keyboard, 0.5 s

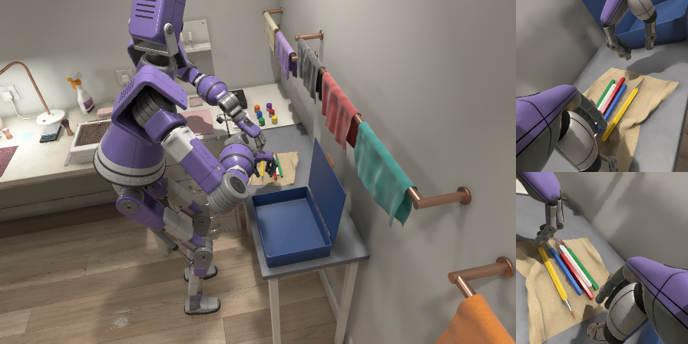R -40 959 1107, 0 100 0, 84 0 54, 30, tips 15 24 125, 21 69 126, 4 69 125, -12 70 122. L -87 972 1287, 0 100 0, -89 0 46, 42, tips 15 -18 124, 21 -75 126, 4 -75 125, -12 -77 122. Base. Camera 1757, -4 65 76, 100 6 0

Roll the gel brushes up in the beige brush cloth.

R> a27 f12 w16 q3 x1 L> a2 f9 w8 e6 x12 thumb 0 -3 0 index 0 2 0 middle 0 2 0 ring 0 3 0
